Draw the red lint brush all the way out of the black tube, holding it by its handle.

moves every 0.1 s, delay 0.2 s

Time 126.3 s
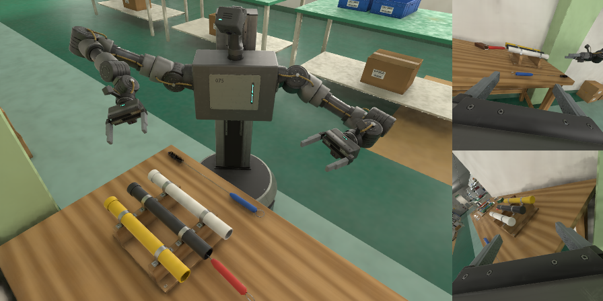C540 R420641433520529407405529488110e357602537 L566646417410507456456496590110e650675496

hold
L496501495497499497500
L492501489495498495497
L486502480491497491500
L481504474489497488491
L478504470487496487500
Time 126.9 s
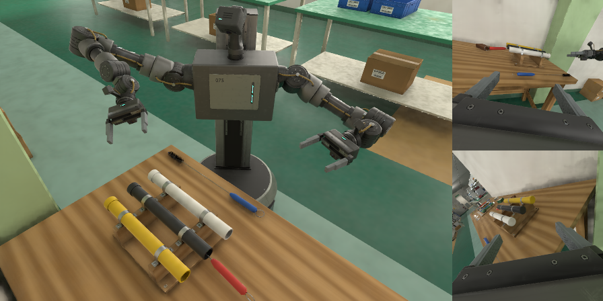C540 R420641433520529406405529488110e357602537 L565646415411508455454500589110e649675494

L477504468486495486493
L477504467486495486500
L476504467486495486490
L476504466486495486500
L476504466486495486490
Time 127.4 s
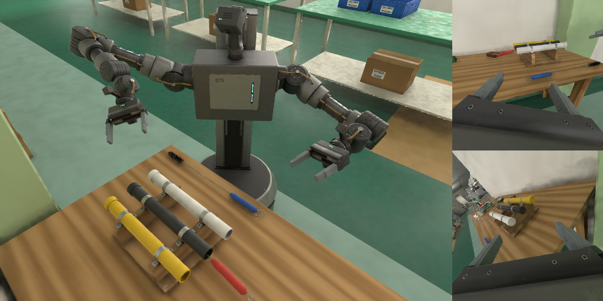C540 R420641433520529406405529488110e357602537 L554648400417516446452530583094e640672480

L475504466486495486500
L474504465486495486490
L473504464486495486500
L473504463486495486491
L472504462486495486500
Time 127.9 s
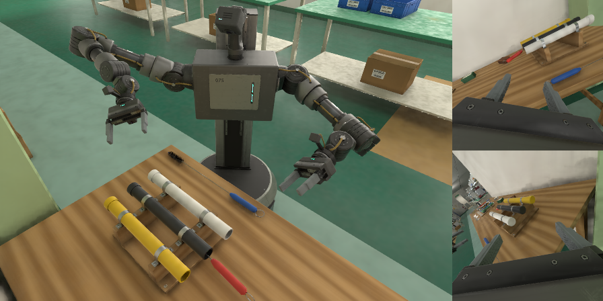C540 R420641433520529406405529488110e357602537 L542650383426521436457560568064e627669467

L471504462486495486494
L470504461486495486500e468487481
L469505461486495486500e471478482
L467505460485495486500e469472482
L466505460485495486500e464467482
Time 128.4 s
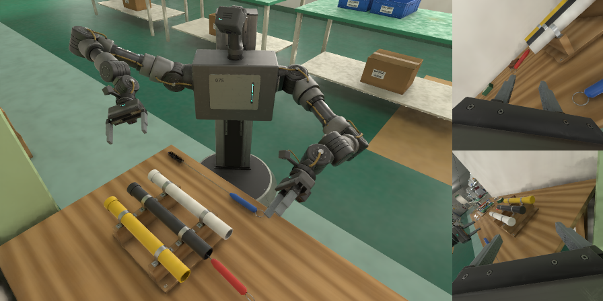C540 R420641433520529406405529488110e357602537 L527652364437521425471582548049e611664456

L466505460486495487500e456464482
L468504462487495488500e452467486
L474503470490496490500e456477491
L482502480493497493500e466488495
L491501490e483495499
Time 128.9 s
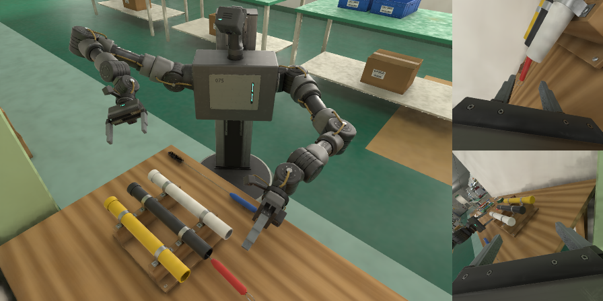C540 R420641433520529406405529488110e357602537 L510655344448516416489596525049e591648447

hold
hold
hold
hold
L496501495499500500487
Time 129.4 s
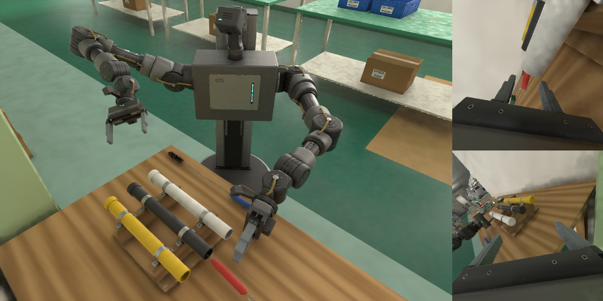C540 R420641433520529407405529488110e357602537 L505655339451514414495598519049e582645446

L491502489e478495498
L486503484e467493499
L485501482499500501500e460494500
L487502485
L491500488
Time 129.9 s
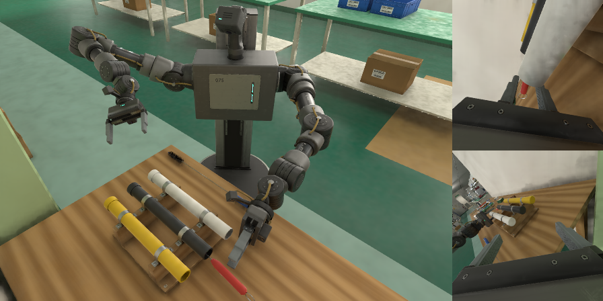C540 R419641433520529407405529488110e357603537 L501657333450513414495598518036e570643445

L493501491
L494501493
L496500496
hold
hold
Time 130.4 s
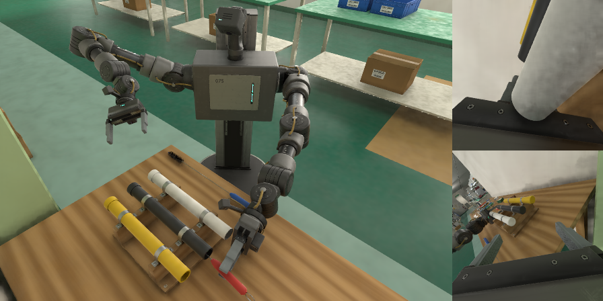C540 R420641433520529406405529488110e358602537 L497657328450513414494598518036e557645447

L501500500500500501464
hold
hold
hold
hold
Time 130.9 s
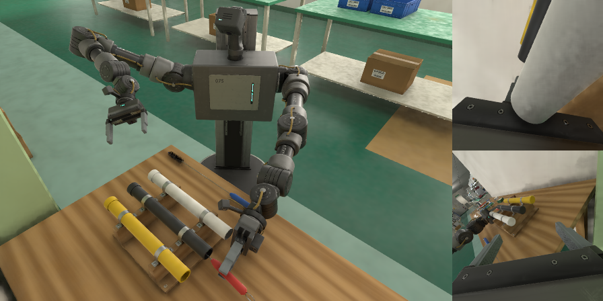C540 R420641433520529407405529488110e357603538 L497657328450512414493598518019e555645447

hold
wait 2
L509498497499497499500
L519497493499494499500e508494498
L532496489499490499500e514490497
Re500500499 L538495488499487498500e516487497
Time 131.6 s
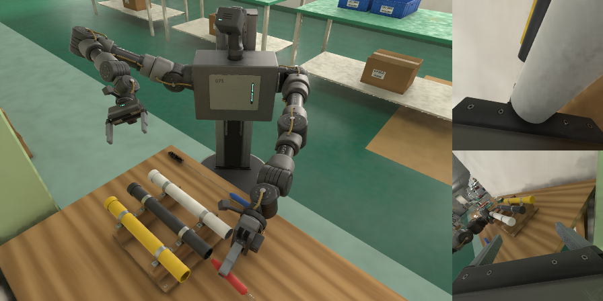C540 R419641433520529406405529488110e357602537 L499657327453512413494598517016e557644447

L545496489499484498500e520487497
L548494490498484498500e522487499
L552493491498484498500
L553493492499484497500
L553494493500485497500
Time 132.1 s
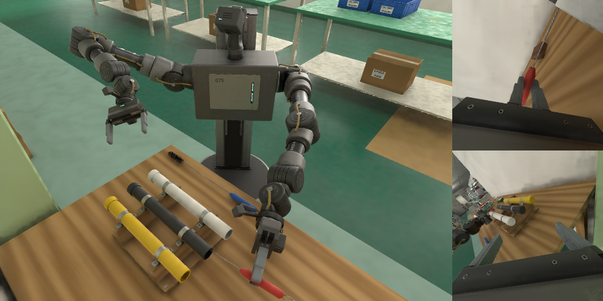C540 R419641433521529407405529488110e357603537 L517655323472511405493599514016e564639446

L552494494499487498500
L552494495499488498500
L550494495500490498500
L545494496500492499500
L540494497500494499500
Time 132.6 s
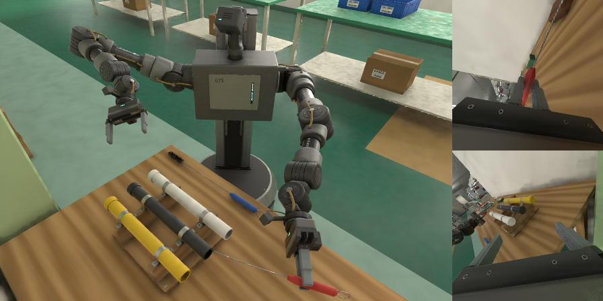C540 R420641433520529407405529488110e357603537 L544652319496510401494599510016e574635446

L537495498
L535495498500499499500
L535496498
L533497497
L527497498499501499500
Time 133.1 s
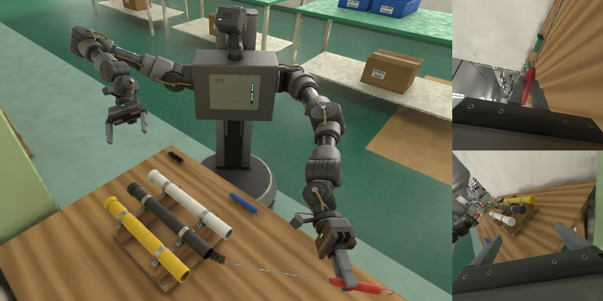C540 R420641433520529407405529488110e357603537 L564649318505510401495599510016e583633446

L520498499
L510499500
L504499500
hold
hold
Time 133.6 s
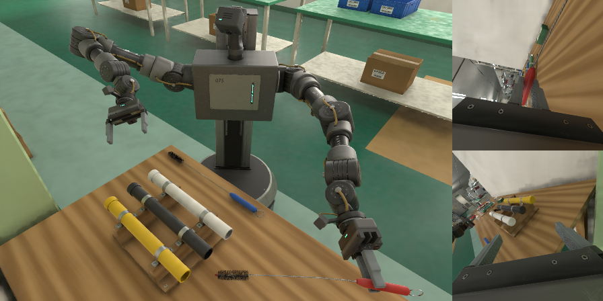C540 R420641433520529407405529488110e357603537 L576648317505509401497600509016e589633447

hold
hold
hold
hold
hold
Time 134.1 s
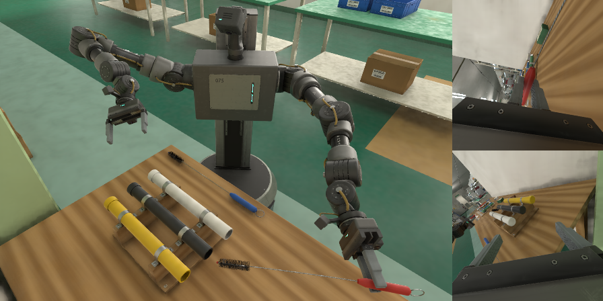C540 R420641433520529406405529488110e357603537 L576648317505509401497600509016e589633447

hold
hold
hold
hold
hold
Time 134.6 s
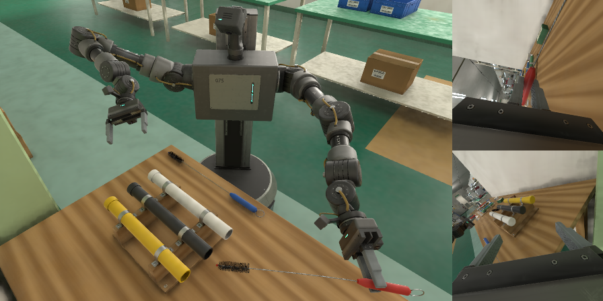C540 R420641433520529406405529488110e357603537 L576648317505509401497600509016e589633447

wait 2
L505499501500502498500
L511497503500505496500
L517494507499509494500
L516491511499512493500
L508486518498514492500
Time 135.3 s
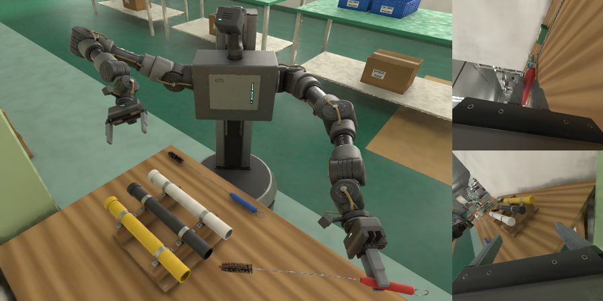C540 R420641433521529407405529488110e357603537 L580647318499509400502600509016e595632449

L496482524498516492500
L480479530499516494500
L468478532499515496500
L458480531500512497500
L454483529500510498500
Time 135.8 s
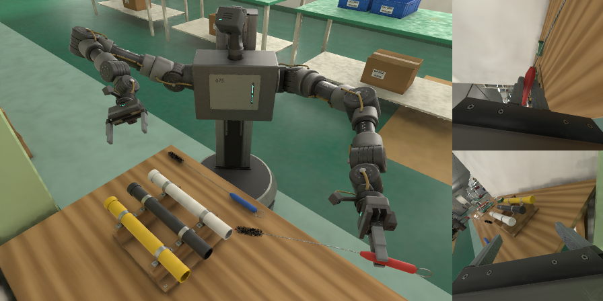C540 R420641433521529407405529488110e357603537 L577639328478507403515599504016e610624455

L452485528500509499500
L453487526500508500500
L456489523500506500500
L461492519500505500500
L471494514500504500500
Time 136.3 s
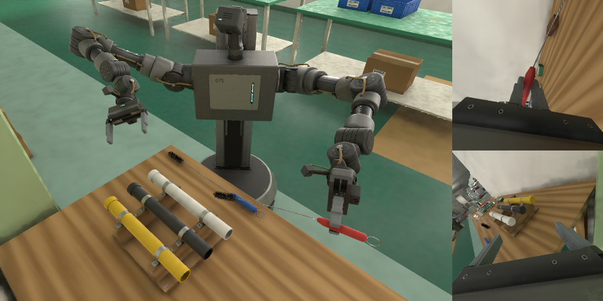C540 R420641433520529406405529488110e357603537 L552631343462508408517598501016e613613460

L480497509
L490498505
hold
L500499500
hold
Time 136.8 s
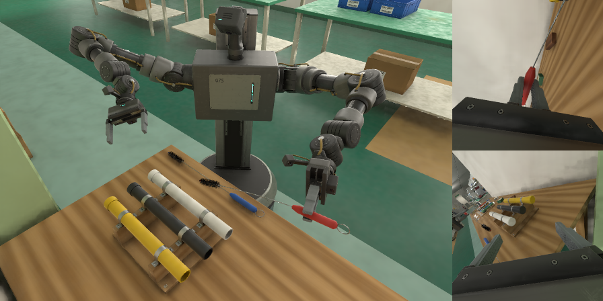C540 R420641433520529407405529488110e357603537 L543629348459508409518598500016e611611459

hold
hold
hold
hold
hold
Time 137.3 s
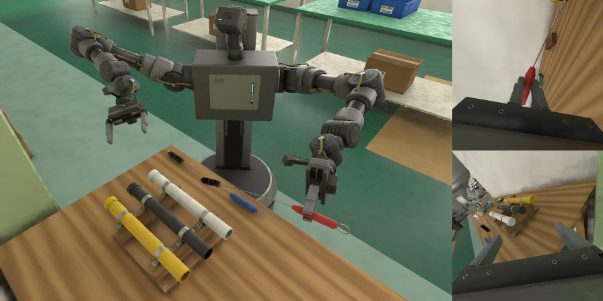C540 R420641433520529407405529488110e357603537 L543629348459508409518598500016e611611459

hold
L500504500503500498500
L500510500506500496500
L500516500510500494500
L500522501513499493500
L500526501515499491500
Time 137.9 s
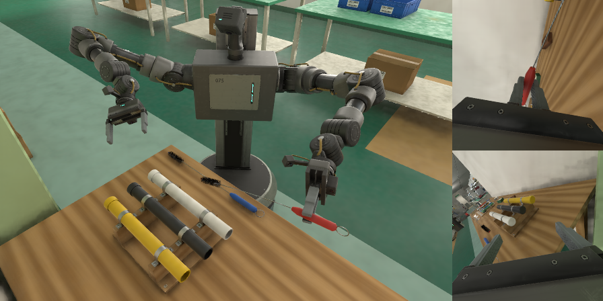C540 R420641433520529406405529488110e357603537 L543632348459514410521598505016e611610459

L501528501517499490500
L501529500517499490500
L501528500517498490500
L500529501517498490500
L500528501517499490500
